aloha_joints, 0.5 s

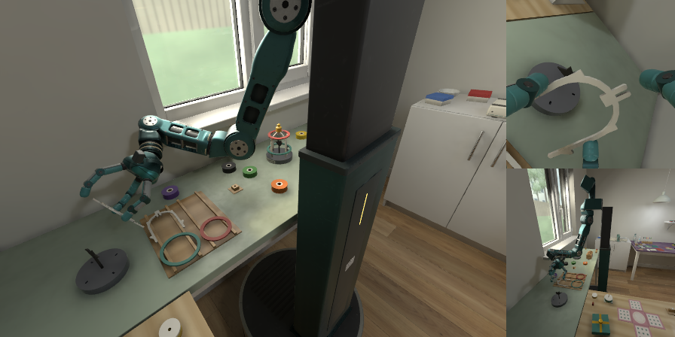R joints -46 16 93 69 -110 21, 230 456 134, -24 88 -42, 93 33 17, 97, tips 0 -55 152, 54 31 152, -47 27 153. Torso joints 675. Base. Camera -331 447 481, 67 -52 -53, -65 -75 -8
[-0.797, 0.283, 1.618, 1.205, -1.924, 0.366, 0.66, 0.000, -0.055, 0.152, 0.054, 0.031, 0.152, -0.047, 0.027, 0.153, 0.675, 0.000, 0.000, 0.000]

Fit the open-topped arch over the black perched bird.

[-0.905, 0.408, 1.128, 1.209, -1.730, -0.449, 0.56, 0.000, -0.035, 0.150, 0.054, 0.031, 0.152, -0.027, 0.015, 0.150, 0.675, 0.000, 0.000, 0.000]
